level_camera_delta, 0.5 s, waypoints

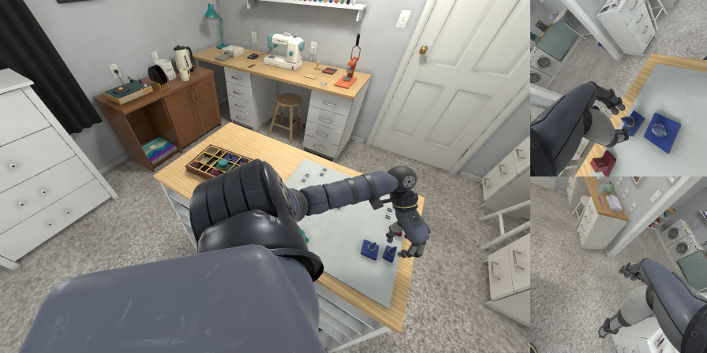R 459 248 -108, 0 100 0, 98 0 19, 96, tips 15 -12 123, 21 106 124, 4 106 125, -13 107 122, -28 104 102. L 404 612 293, 0 100 0, -46 0 89, 30, tips 15 -24 125, 24 -69 125, 7 -69 126, -10 -40 66, -21 -39 60. Base. Head 79 46. Camera 1541, 0 72 69, 100 0 0

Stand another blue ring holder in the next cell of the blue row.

R500500500 L499520500500500500495t500495499i500504500m500504500r500500500l500501500 B500500500 E500500
